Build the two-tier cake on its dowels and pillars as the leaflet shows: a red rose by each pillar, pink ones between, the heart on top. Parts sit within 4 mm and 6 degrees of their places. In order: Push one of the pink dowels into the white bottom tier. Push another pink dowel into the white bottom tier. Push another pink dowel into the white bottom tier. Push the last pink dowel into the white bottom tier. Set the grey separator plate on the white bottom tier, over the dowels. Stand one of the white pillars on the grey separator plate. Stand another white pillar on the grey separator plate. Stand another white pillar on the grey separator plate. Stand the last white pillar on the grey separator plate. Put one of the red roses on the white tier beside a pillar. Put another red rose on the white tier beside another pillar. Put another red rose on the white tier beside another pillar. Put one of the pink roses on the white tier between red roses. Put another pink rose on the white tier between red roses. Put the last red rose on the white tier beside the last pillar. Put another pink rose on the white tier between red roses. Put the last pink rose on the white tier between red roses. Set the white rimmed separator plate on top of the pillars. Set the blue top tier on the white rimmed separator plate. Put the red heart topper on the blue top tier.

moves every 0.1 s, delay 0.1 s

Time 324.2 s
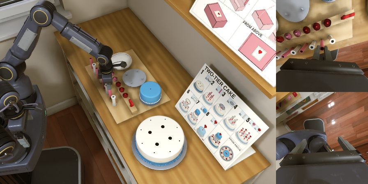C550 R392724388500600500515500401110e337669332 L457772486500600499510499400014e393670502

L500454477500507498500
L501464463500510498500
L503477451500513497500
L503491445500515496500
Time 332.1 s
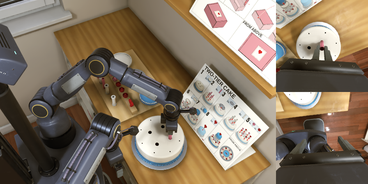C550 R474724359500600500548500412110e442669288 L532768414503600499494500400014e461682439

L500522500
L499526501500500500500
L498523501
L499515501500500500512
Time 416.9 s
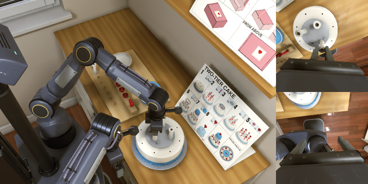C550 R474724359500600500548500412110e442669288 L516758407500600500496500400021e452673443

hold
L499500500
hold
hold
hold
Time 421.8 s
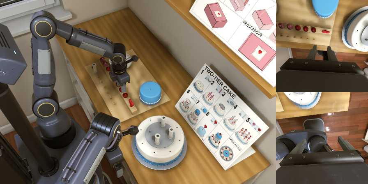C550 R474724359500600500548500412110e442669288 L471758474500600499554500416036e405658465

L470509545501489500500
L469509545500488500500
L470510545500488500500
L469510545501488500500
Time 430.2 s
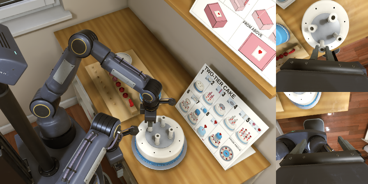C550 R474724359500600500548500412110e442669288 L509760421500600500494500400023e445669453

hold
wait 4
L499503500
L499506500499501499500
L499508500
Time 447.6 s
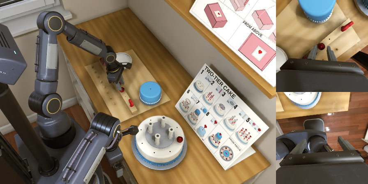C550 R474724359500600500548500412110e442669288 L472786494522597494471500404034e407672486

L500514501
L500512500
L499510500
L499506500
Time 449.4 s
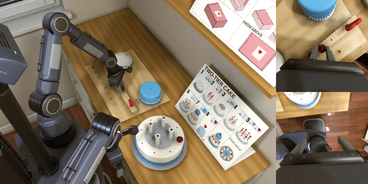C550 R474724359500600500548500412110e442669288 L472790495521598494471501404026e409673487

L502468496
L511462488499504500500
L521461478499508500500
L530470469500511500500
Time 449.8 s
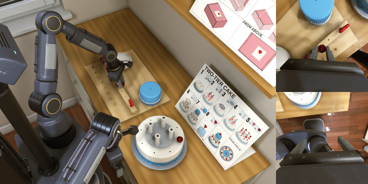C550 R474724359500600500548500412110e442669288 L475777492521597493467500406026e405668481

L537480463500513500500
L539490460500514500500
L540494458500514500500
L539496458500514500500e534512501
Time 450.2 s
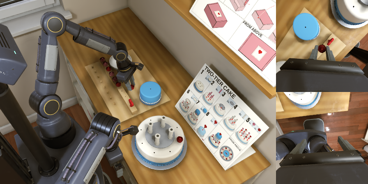C550 R474724359500600500548500412110e442669288 L491769477519598489450500413026e416669480

L539497459500514499500
L539497460499514499500
L539496459499514499500
L540497459500514500500
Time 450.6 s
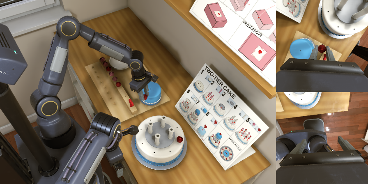C550 R474724359500600500548500412110e442669288 L506768462517597486435500424026e427673480

L539498459500514500500
L535500463500512499500
L529503469500511499500
L520506479500508499500
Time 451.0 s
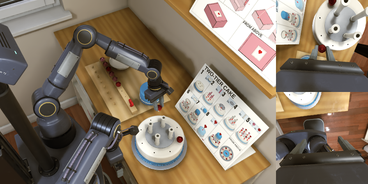C550 R474724359500600500548500412110e442669288 L522768445514597482422500438026e444681475

L511507487
L504504496500501500500
L500501499
hold
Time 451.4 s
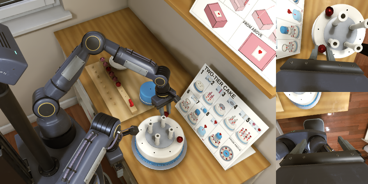C550 R474724359500600500548500412110e442669288 L529771439512598481417500444026e451685471

L499499500500500499500
hold
hold
hold
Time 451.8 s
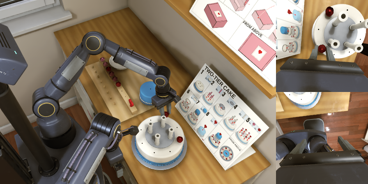C550 R474724359500600500548500412110e442669288 L529771439513597481417500444026e451685471

hold
L498499501
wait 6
L499502500
L500505500
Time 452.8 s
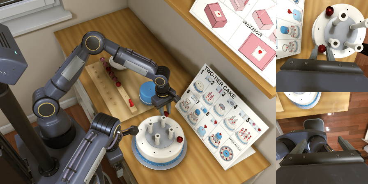C550 R474724359500600500548500412110e442669288 L529771439513597481417500444026e451685472

L500507500
L500507500
L499510500
L498512500
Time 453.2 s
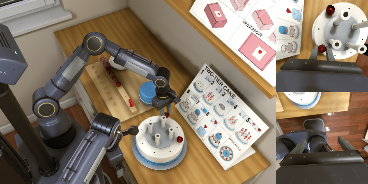C550 R474724359500600500548500412110e442669288 L529774439513597481417500444026e452687472

L498513500
L499510501
L499506501
hold
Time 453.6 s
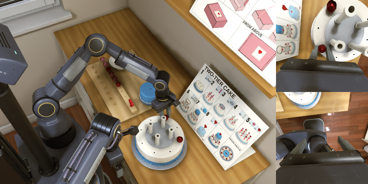C550 R474724359500600500548500412110e442669288 L529779440513597481417500444026e453689472

hold
L499499500500500500508
hold
hold
hold
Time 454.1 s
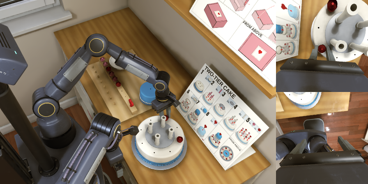C550 R474724359500600500548500412110e442669288 L529779440513597481417500444034e453689472

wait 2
L498498500
L497493501
L494487505500499500500
L484483516500495500500
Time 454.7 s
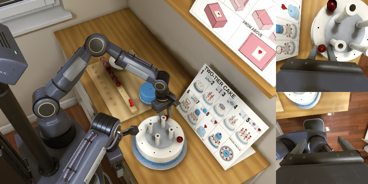C550 R474724359500600500548500412110e442669288 L528777440513597481417500444034e452687472

L473482528500492500500
L465489536500489500500
L461496540500488500500
L460501541500488500500
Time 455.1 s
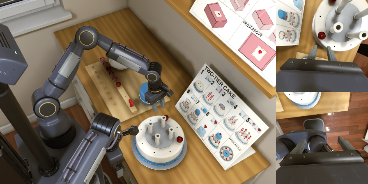C550 R474724359500600500548500412110e442669288 L517772452515597483425500434034e438678478

L461502541500488501500e463489516
L461503541500488501500e464491514
L461504540500488500500e465490509
L460504541500488500500
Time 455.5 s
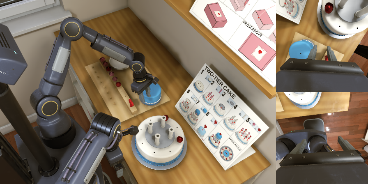C550 R474724359500600500548500412110e442669288 L501773469518597486438500422034e422674483

L460504540500488500500
L460503541500487500500
L460504541500487500500
L461505540500488500500
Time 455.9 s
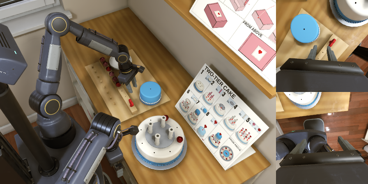C550 R474724359500600500548500412110e442669288 L486775484520597489451500413034e411671484

L462508539500489501500
L466513535500490501500
L473517528500491500500
L483517517
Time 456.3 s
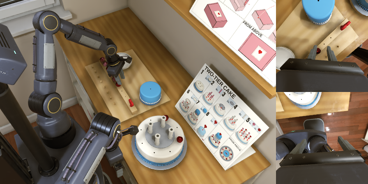C550 R474724359500600500548500412110e442669288 L469779501521597492468500405034e401671486

L492513507501498500500
L497507502
hold
L499500499
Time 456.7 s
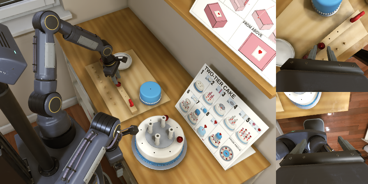C550 R474724359500600500548500412110e442669288 L466784504522597494471500404034e401672487

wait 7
L500499499
hold
hold
hold
L501505500
L502510500
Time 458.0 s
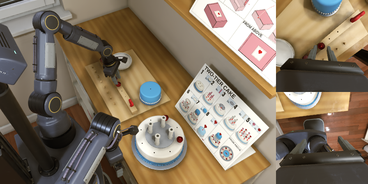C550 R474724359500600500548500412110e442669288 L466784504522597494471500404034e402672488

L502514500499500500500
L501514500
L500513499
L500510499
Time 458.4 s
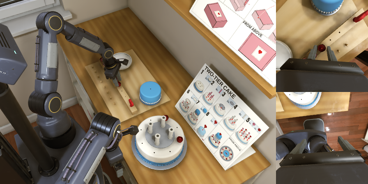C550 R474724359500600500548500412110e442669288 L467789504522597492471499404034e404675490

L499506499
hold
hold
L500499500500500500497
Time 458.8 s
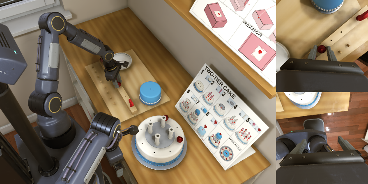C550 R474724359500600500548500412110e442669288 L467793504522597493471499404034e405677492

hold
L500499499
hold
L499499499
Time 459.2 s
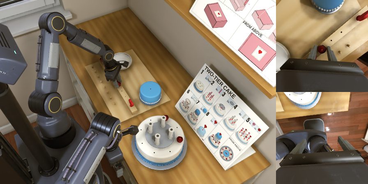C550 R474724359500600500548500412110e442669288 L467793504521597493471499404031e405677492

L499499500501500500497
hold
L499499499500500500497
hold
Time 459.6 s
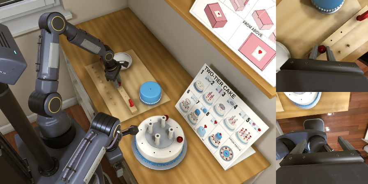C550 R474724359500600500548500412110e442669288 L467792504521597493471500404028e405676491

hold
L500498500
L500493500
L499485499500500500497
L499476499500500500496
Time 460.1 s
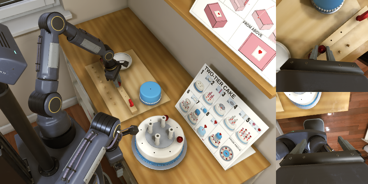C550 R474724359500600500548500412110e442669288 L467791504521597493471499404026e404675490

L500469497500500500508
L501460493500499500500
L502452486500498500500
L504454475500496500500
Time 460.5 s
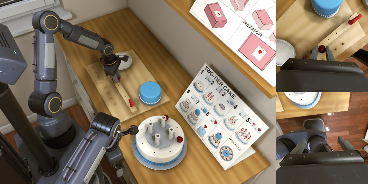C550 R474724360500600500548500412110e442669288 L468777503522597493472500404025e399667482

L506461464500495500500
L508473456500494500500
L510482450499493500500
L510490447499492500500
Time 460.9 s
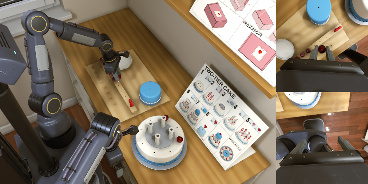C550 R474724359500600500548500412110e442669288 L471762488522597496479500402026e396660472

L510493446499492500500
L510494447500492500500
L510494446500492500500
L510495446499492500500
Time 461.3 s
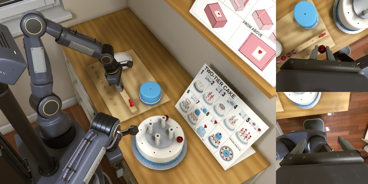C550 R474724359500600500548500412110e442669288 L476759465522598498491500400026e398658467

L510495446499492500500
L511495447499491500500
L512494448499491500500e525500494
L514494448499492500500e529502492
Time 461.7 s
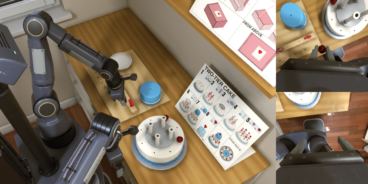C550 R474724359500600500548500412110e442669288 L481757443522598501503500400026e407657464

L517494448500492499500e534502488
L519495449500492500500
L522494451499492500500
L525495454499492500500
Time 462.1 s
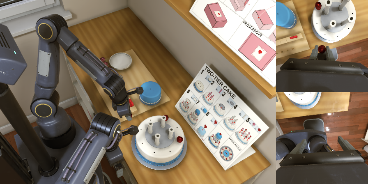C550 R474724359500600500548500412110e442669288 L489755422522598504515500401026e422659458

L529494456500492499500
L534495460500492499500
L538498463499493499500
L535510471499494500500
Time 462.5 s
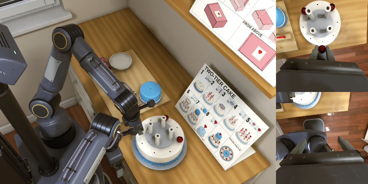C550 R474724359500600500548500412110e442669288 L502753404521597506527500404026e438663446

L529523477500495500500
L518533486500497499500
L509536492
L503528498500499499500
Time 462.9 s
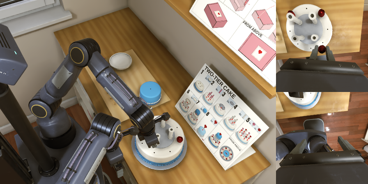C550 R474724359500600500548500412110e442669288 L513764395521598507532500405026e450670437

L500518500
L499507501
hold
L498499501
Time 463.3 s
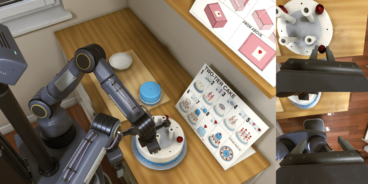C550 R474724359500600500548500412110e442669288 L514770395521597508533500406026e452672436

hold
hold
hold
hold
L498499501
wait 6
L500503502
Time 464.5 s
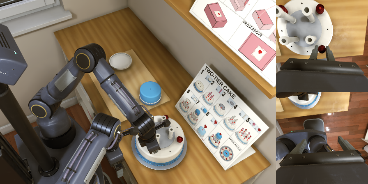C550 R474724359500600500548500412110e442669288 L514770395521597508533500406026e452672436

L502505503499501500500
L501506502e505505504
L500507501e504505502
L499510500e504505499
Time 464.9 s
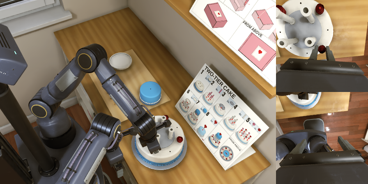C550 R474724359500600500548500412110e442669288 L515773396521598507532499405026e454674437

L498512500e505505498
L498512500
L499510501
L499505501
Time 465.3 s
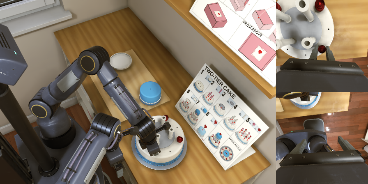C550 R474724359500600500548500412110e442669288 L515778396521598507532500405026e455675436

hold
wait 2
L499499500500500500510
L499499500500500500508
hold
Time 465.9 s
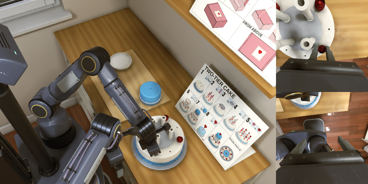C550 R474724359500600500548500412110e442669288 L515779396521598507532500405026e456676436

hold
hold
hold
L498496501
L498488501
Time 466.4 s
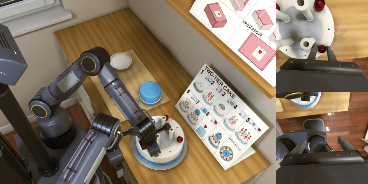C550 R474724359500600500548500412110e442669288 L515778396521598507532500405034e456676436

L494478505500499499500
L487468511500497499500
L476469521500494500500
L465479531500491500500
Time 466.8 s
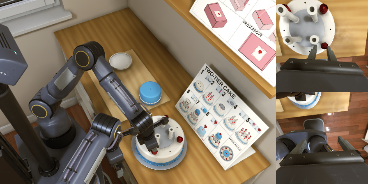C550 R474724359500600500548500412110e442669288 L510767400522597508536499407034e448668440

L460493538500490501500
L460501541500489501500
L462504544500488500500
L465505546500488500500e470489521
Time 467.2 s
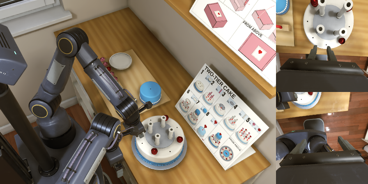C550 R474724359500600500548500412110e442669288 L494766416520597511550499414034e433661448

L468505549500488501500e471492522
L472506551500488501500e472494519
L475506553501488500500e472495517
L477505553501488500500
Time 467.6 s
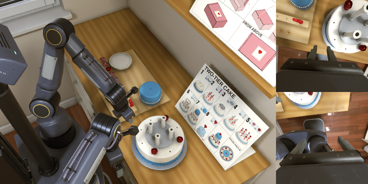C550 R474724359500600500548500412110e442669288 L482769437518597514564499423034e421658456

L480505554500488500500
L483505555500488500500
L484505556500488500500
L485505556501488501500
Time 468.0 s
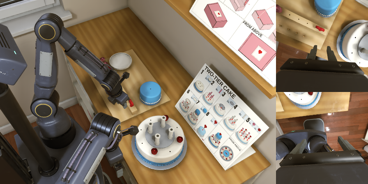C550 R474724359500600500548500412110e442669288 L474771460515598516577499436034e412658462

L486505555501488500500
L487505556501488500500
L487505556500488500500
L487505556500488500500
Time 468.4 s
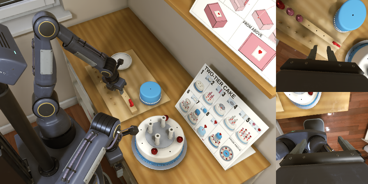C550 R474724359500600500548500412110e442669288 L468774483511598519587499450034e408659467

L486506555501489500500
L486507556501489500500
L488511551501489500500
L490516543500490500500
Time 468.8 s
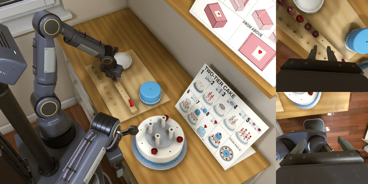C550 R474724359500600500548500412110e442669288 L463777506508598521594500465034e409662473

L492518530500493500500
L495516517
L498510505
hold
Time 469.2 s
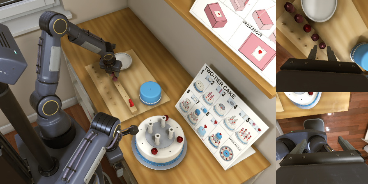C550 R474724359500600500548500412110e442669288 L461784515507598521596500471034e413666478

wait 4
L500499499
hold
hold
hold
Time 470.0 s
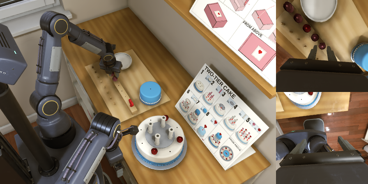C550 R474724359500600500548500412110e442669288 L461784514507598521596500471034e413666478

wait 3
L501505500501499500500
L502510501
L501514500
L500515500
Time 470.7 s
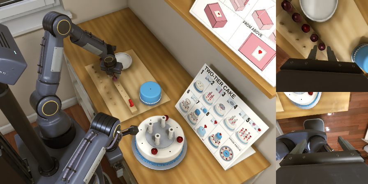C550 R474724359500600500548500412110e442669288 L462788515506597522596500471034e416668479

L499514499e507507507
L500510500
L499505500
hold
